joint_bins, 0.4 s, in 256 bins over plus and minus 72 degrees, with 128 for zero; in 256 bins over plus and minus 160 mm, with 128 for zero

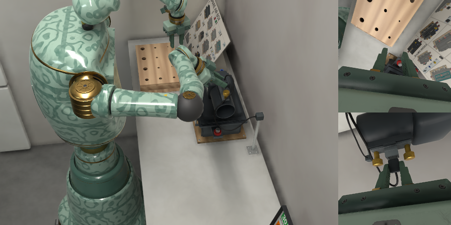R joints 96 16 -98 111 70 -105 130, 530 -5 286, 77 4 -63, -5 100 -1, 22. L joints 93 74 -93 122 118 -104 14, 384 337 222, 0 0 -100, 92 39 0, 34. Torso joints 362. Base. Camera 245 -1229 1397, 4 70 -72, 100 -7 -1

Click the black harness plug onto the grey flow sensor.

127 128 128 127 127 128 128 0 128 128 128 128 128 128 128 78 128 128 128 128
